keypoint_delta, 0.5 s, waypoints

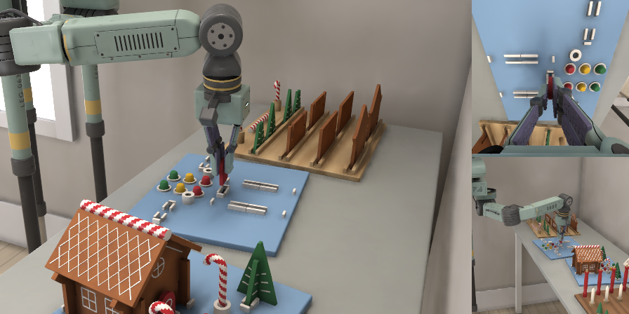R -9 398 875, 4 99 12, -96 0 29, 7. Base. Camera 474, 1 40 91, 100 -3 0

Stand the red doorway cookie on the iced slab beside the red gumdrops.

R500507500504500498495500500 B500500500
